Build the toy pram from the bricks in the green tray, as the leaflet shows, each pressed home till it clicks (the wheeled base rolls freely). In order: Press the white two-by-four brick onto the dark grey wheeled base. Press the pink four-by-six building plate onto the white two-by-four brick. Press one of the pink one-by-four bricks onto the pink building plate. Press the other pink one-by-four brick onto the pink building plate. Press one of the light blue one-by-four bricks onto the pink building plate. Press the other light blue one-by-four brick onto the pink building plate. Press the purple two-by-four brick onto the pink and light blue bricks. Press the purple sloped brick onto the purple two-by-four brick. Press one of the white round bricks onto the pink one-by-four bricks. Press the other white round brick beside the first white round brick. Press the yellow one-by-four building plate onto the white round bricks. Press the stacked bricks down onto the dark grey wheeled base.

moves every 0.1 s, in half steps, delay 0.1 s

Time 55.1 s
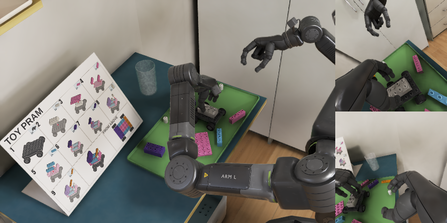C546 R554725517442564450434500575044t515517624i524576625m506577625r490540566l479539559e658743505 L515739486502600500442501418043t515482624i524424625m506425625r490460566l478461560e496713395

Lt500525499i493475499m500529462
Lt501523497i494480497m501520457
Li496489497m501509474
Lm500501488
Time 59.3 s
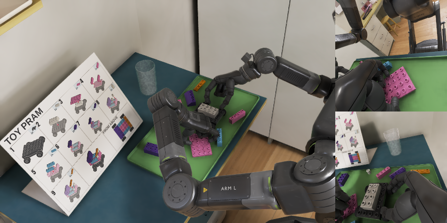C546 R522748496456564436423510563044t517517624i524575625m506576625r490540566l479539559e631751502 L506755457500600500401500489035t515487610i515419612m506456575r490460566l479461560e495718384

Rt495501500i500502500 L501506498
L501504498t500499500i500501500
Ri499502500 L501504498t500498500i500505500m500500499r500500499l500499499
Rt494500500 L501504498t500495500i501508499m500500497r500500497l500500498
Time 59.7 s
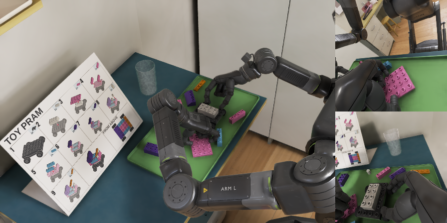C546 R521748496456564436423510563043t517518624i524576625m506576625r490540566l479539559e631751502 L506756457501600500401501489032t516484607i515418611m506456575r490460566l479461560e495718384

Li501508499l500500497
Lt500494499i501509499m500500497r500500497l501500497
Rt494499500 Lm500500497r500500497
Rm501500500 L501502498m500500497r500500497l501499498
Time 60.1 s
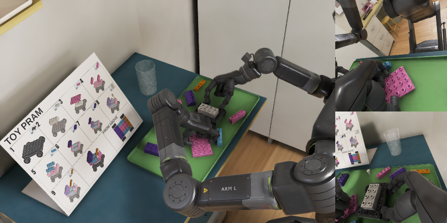C546 R522748496456564436423511563043t516518625i523576625m506576625r490540566l479539559e631751502 L506756457501600500401501489032t516484608i515418611m506456571r490460563l479461557e495718384

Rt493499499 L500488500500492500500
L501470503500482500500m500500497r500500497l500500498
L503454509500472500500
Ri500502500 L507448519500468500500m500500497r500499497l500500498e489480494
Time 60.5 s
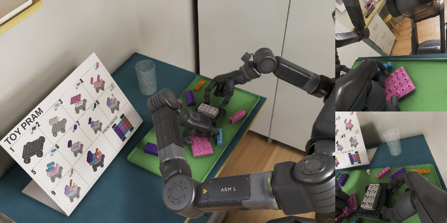C546 R521748496456564436423511563044t516518624i524576625m506576625r490540566l479539559e631751502 L506753457501600500402501483032t516485608i515419612m506456568r490460560l479460554e495718383

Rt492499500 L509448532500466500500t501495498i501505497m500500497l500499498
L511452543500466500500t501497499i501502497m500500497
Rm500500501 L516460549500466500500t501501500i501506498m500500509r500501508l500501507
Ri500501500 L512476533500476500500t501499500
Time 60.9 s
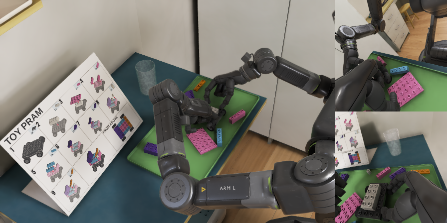C546 R521748496456564436423511563045t516517624i524577625m507576625r490540566l479539559e631751502 L508743463501600500409501460021t516477606i517428608m506456564r491459557l479460552e493714384

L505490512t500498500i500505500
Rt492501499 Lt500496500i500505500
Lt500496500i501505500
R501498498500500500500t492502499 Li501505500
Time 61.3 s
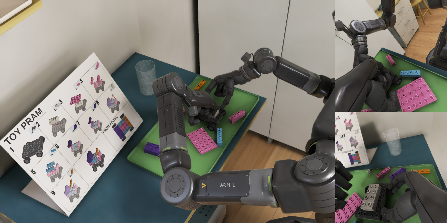C546 R521748496456564436423511563046t516516625i524577625m506576625r490540566l479539559e631751502 L510740468501600500413501450016t517476606i517434608m506456574r491460566l479461559e493713386

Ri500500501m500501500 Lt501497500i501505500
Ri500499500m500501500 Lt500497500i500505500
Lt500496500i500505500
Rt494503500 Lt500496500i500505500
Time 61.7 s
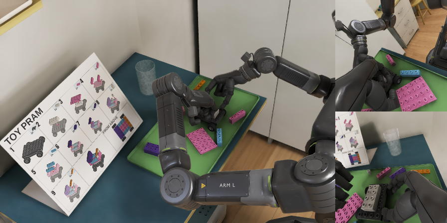C546 R521747495456563436423511563046t513516624i524577626m506576626r490540566l479539559e631751502 L509740468501600500413501450008t517472606i518440608m506456574r491460566l479461559e493713386

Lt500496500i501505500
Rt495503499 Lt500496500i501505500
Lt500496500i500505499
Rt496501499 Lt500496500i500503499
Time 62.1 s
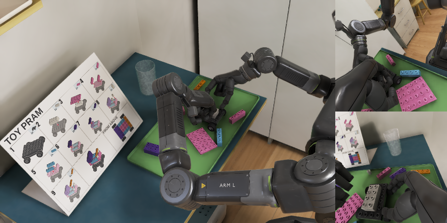C546 R521747495456563436423511563044t513518625i524576625m506577626r490540566l479539559e631751502 L509740468501600500413501450001t517467606i519446608m506456574r491460566l479461559e493713386

Lt500496500
R502498501 L501500496t500501500i499493500
R506484506t496500500 L497508484500502500500t500508501i498487500
R510470514502498501500t497500500 L493518468500504500500t500513501i498483500
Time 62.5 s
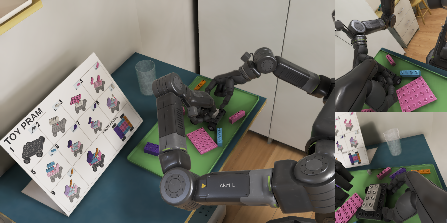C546 R521747495456563436423511563043t513518624i524576625m506577626r490540566l479539559e631751502 L509740468501600500413501450000t517463606i519447607m506456574r491460566l479461559e493713385

R508470513504496501500t502499500 L493534462500504500500t499515500i498482500
R506480508t504499500 L494544467500504500500t498514502i497483504
R505490504502498501500t504499500 L496532480t498512503i498488504
Lt499508503
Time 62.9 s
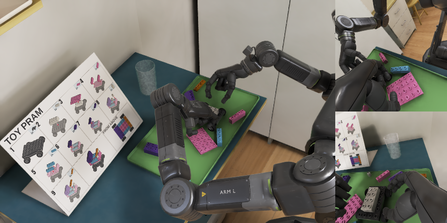C546 R523743498457564436422510562044t512518624i524576625m506577626r490540566l479539559e631749506 L508747461501600500412501453024t516479607i516425609m506456574r491460566l479461559e493717379

hold
hold
hold
R495508490500498500500 L501512498
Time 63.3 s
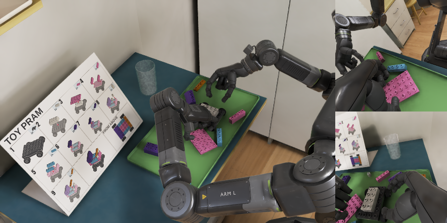C546 R523742499458564436422510562044t515517624i524576625m506577626r490540566l479539559e631749506 L507749460501600500412501453034t516487610i515419612m506456574r491460566l479461559e494718378

R490518484500496500500 L501526496
R490522484500496500500 L501530496
R494518487 L501522498
R497516491500498500500 L501514498
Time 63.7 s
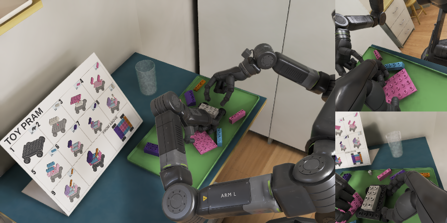C546 R522746496459564435421510560044t515517624i524576625m506577626r490540566l479539559e630750504 L507753460501600500412501453034t516487610i515419612m506456574r491460566l479461559e495720378

R499514496 L501508498
L501504498
R501506496501500498500
Lt499501501
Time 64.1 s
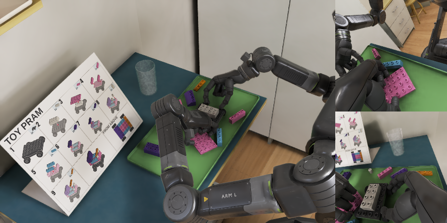C546 R521748496459564435420509559044t517517624i524576625m506577626r490540566l479539559e631750504 L507755460501600500412501453034t515487610i515419612m506456574r491460566l479461559e495721378

R501506498t497500500 L501502498500500500500
Lt501497497i501503496
Rt496500500 L500504500t501495497i501505496
L500506500i500500501
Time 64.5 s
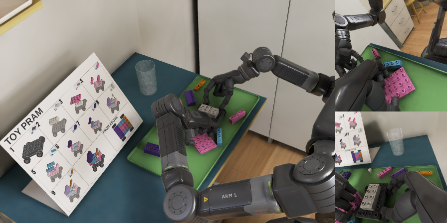C546 R521748496460564435420510559044t517517624i524576625m506577626r490540566l479539559e630750504 L508755460500600500412500453034t515487610i515419611m506456574r491460566l479461559e495721377

Rt495501500 Lt500497499i499498503
L501504498t500499500i500502499
Rt494501500i499501500 Lt500496500i501505498m500500497r499499498l500499498
Lt500494499i501507497r500500497l501500497
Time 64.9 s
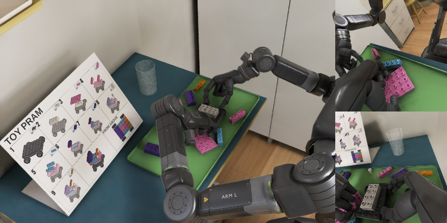C546 R521748496460564435420510559044t517517624i524576625m506577626r490540566l479539559e630750504 L508756460501600501412501453030t516484607i516422609m506456574r491460566l479461559e495721377

Rt493500500 Lm500500497l501500497
Lt501494499m500500497r500500497l501500497
Rt493500500 L499500497m500500497r500500497
L496484492500494500500i501506499m500500497l500500498
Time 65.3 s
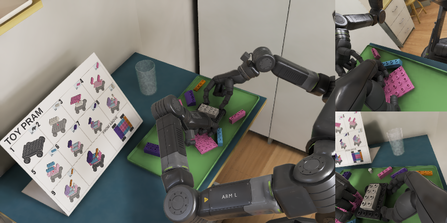C546 R521748495460564435420510559044t517518624i524577625m506577626r490540566l479539559e630750504 L508756460501600500412501453030t515484607i516422608m506456571r491460562l479461556e495721377

R501508498t492500500 L490462484500488500500m500500497r500500497l500500498
Ri499500501 L476442471500482500500
L465436466500476500500m500500497r500499497l500499498
Rt491500499 L475434492500474500500
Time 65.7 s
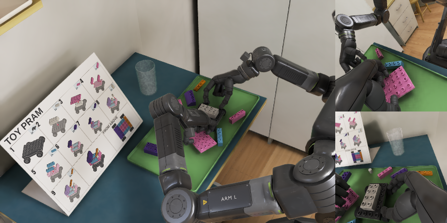C546 R521748496460564435420510559044t517518625i524576625m506577626r490540566l479539559e630750504 L505750457500600500416500446030t516484607i516422608m506456567r491460559l479461554e493719373

L494436532500474500500m500500497l500499498
L517456566498476499500m500499498r499499499l500499499e496476547
L531474581498474499500
Ri500501499 L542490587500474500500
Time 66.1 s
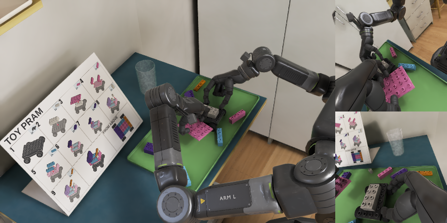C546 R521748495459564435420510560044t516517625i523576626m506577626r490540566l479539559e630750504 L503737462501600500428500431030t516484607i516422608m506456564r490459557l479459552e491713376

Rm500499499 L545496584502474501500r500498499l500499499
Rt491500499i501501499 L540504572502474501500
L532510556500476500500
Rm500501500 L520518536501482498500
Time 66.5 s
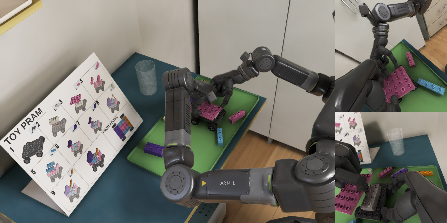C546 R521748496460564435420510559044t516517624i523576625m506576625r490540566l479539559e630750504 L512737479501600500442500418030t516484607i516422608m506455563r490457556l478458551e494713388

L512520516503488499500
Rt490502499 L503514503502494501500
L501504498
hold
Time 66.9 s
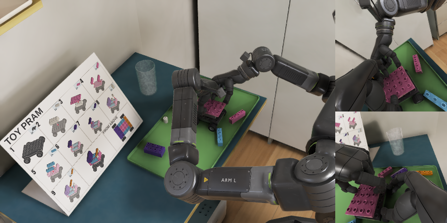C546 R521748495460564435420511559046t516516624i524577625m506577625r490540566l479539559e630750504 L515740484501600500451501413030t516484607i516422608m506455563r490457556l478458551e496715391

hold
L500498500501502503500
Rt489503499 L498500499501504503500
L500504500
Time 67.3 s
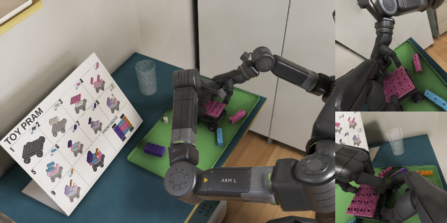C546 R521748495460564435420511559045t516516624i524577625m506577625r490540566l479539559e630750504 L515741484500600501450501414030t516484607i516422608m506455563r490457556l478458551e496715391

L501508498
L501508498
L499506497
L500504500
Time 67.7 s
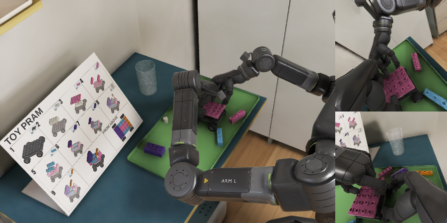C546 R521748495460564435420511559044t516518624i524577625m506577625r490540566l479539559e630750504 L515742484500600501449501414030t516484607i516422608m506455563r490457556l478458551e496716391

Rt488501499 L500504500
R503510499
hold
hold
Rt488500499 L501500498
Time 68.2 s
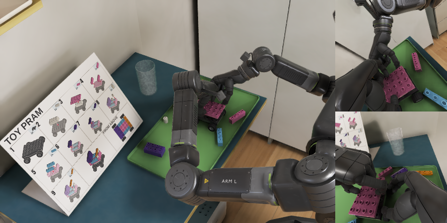C546 R521748495460564435420510559043t516519624i524577625m506577625r490540566l479539559e630750504 L515742484500600501449501414030t516484607i516422608m506455563r490457556l478458551e496716391

L501496498
Rt488500499 L498494499
L497494501
Rt488500499
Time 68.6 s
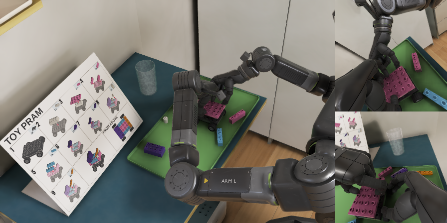C546 R521748495460564434420511559044t516518624i524577625m506577625r490540566l479539559e630750504 L515742484500600501449501414030t516484607i516422608m506455563r490457556l478458551e496716391

Rt487499499
hold
hold
hold
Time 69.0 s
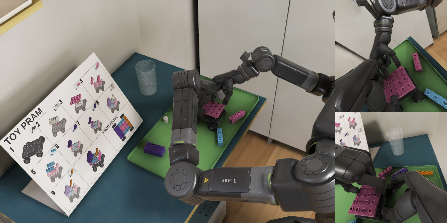C546 R521748495460564434420511559046t515516625i524577625m506577625r490540566l479539559e630750504 L514742485500600501449501414030t516484607i516422608m506455563r490457556l478458551e496715391

Rt488503498
Rt488504498
Rt488505498
Rt488506498
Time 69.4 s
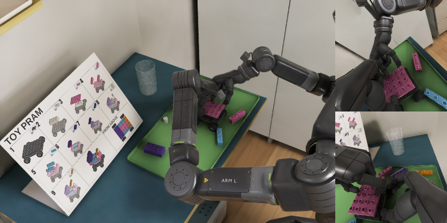C546 R521748495460564434420511559048t515514625i524577625m506577625r490540566l479539559e630750504 L514742485500600501449501414030t516484607i516422608m506455563r490457556l478458551e496715391

Rt488506498
Rt488506498
hold
Rt496504499i500499500m500499500
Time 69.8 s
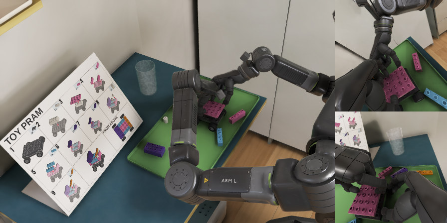C546 R521748495460564434420511559045t515517624i524577625m506577625r490540566l479539559e630750504 L514742484500600501449501414030t516484607i516422608m506455563r490457556l478458551e496715391

Rt499506500i499497500m500497500r500500498l500500498
Rt499508499i499495500m500495499r500500497
Rt497496501i500500501m500501501r500500501l500500501
Rt495492501m500502501r500500502
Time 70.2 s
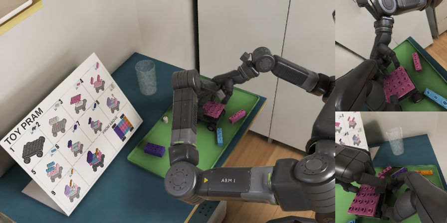C546 R521748496460564435420511559035t518524623i523574625m506574625r490540565l479539558e630750504 L514742485500600501449501414030t516484607i516422608m506455563r490457556l478458551e496715391

Rt494489502
Rt493489501i500503500m500501500 L501498498500502500500
Rt493490501i500504500 L503498497497504501500
Rt492492500
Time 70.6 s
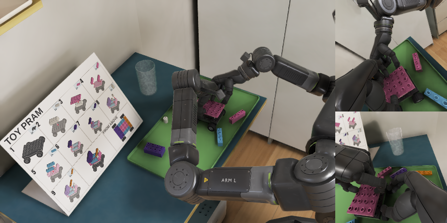C546 R521748496460564435420510559041t518519625i524573625m506576626r490540566l479539560e631750504 L514742485500600501449500414030t516484607i516422608m506455563r490457556l478458551e496715391

Rt492494500i500505500 L501500498500502500500
Rt492496499i500506500 L501502498
Rt492498499i500507500 L501502498
Rt492499499i500507501 L498504499
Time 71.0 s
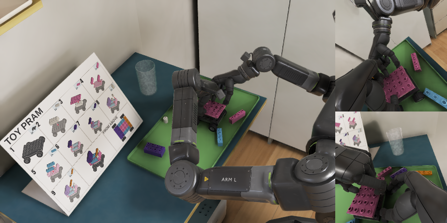C546 R521748496460564435420510559047t517513625i524574625m506576625r490540566l479539560e631750504 L515742484500600500447500415030t516484607i516422608m506455563r490457556l478458551e496715392

Rt491500500 L498504499
Rt491500500i500506501
hold
Rt491502499
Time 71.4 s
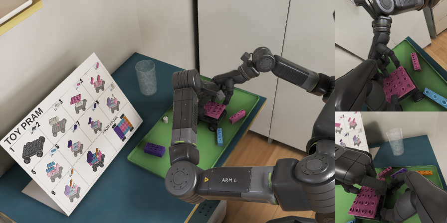C546 R521748496459564435420510559049t516514625i524579626m506576625r490540566l479539560e631750504 L515742484500600500447500415030t517484607i516422608m506455563r490457556l478458551e496716392

Rt491503499i500497500
Rt491504499i500496500 Lt499493498i501505500
Rt491505499i500495500
Ri500495500 L498506499
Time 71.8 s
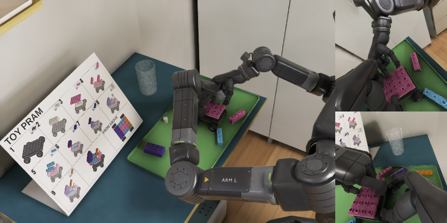C546 R521748496460564435420510559050t516513625i524580626m506576625r490540566l479539560e630750504 L515742484500600500447500415030t517484607i516422608m506455563r490457556l478458551e496716392

Rt491506499 L500510500
Rt491506499i499496499 L500516500497500501500
Rt491507498 L500520500496500501500
Ri500501500 L502522501496500501500
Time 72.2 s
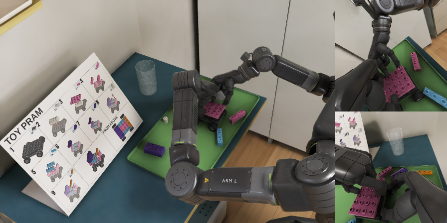C546 R521748495460564435420510559046t516515625i524575626m506577625r490540566l479539560e630750504 L515743484499600500447500415030t517483607i516421609m506455563r490457556l478458551e496716392

L502526501495500503500t500495500i501507498
Rt490506499m500498500 L502530501
L502534501494502500500
hold
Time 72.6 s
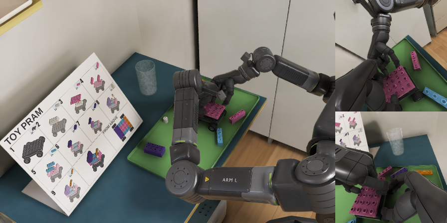C546 R521748495460564435420510560045t516516624i524576626m506578625r490540566l479539560e630750504 L515743484498600499448498415030t516484607i516422607m506455563r490457556l478458551e497715392

hold
Rt489506499m501497500 L501522498498500499500
L501514498501500498500
Rm501497499 L501506498
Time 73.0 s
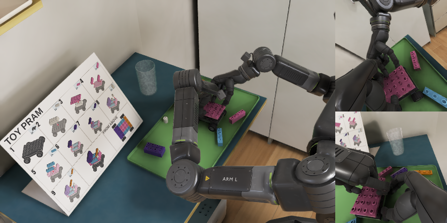C546 R521748495460564435420510559045t516517624i524576626m506577626r490540566l479539560e630750504 L515744485498600498448497415031t517484607i516422606m506455563r490457556l478458551e497715393

Rt489506498 L501500496503502497500
L501498496
Rt488505498
hold
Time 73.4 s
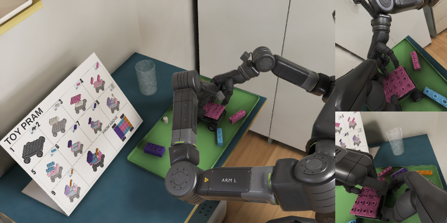C546 R521748495460564434420511559042t516518624i524576625m507575625r490540566l479539560e630750504 L514743485500600500447500415030t516484607i516422608m506455563r490457556l478458551e496716392

hold
Rm499500500 L503490499t500496499i501504499
Rt487503498 L503478499t500499500i500501500
Ri499501500m499501501 L503462499t500501501i500499501
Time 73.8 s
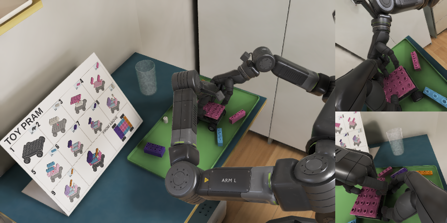C546 R521748495460564435420510559041t516519624i524575625m507575625r490540566l479539560e630750504 L514743484500600499447499415030t517483608i516422608m506455563r490457556l478458551e496716392

L503458499t499505504i499495505m500501502r500501502l500501501
Rt487499499m500501500 L501472498t499509510i500494510m500501505r500502504l500502504
Rt487498499 Li500496508m500500506r500501503l501503504
Rt487497499m501501500 Lt499505506i500496506m500500506r500501506l501501505
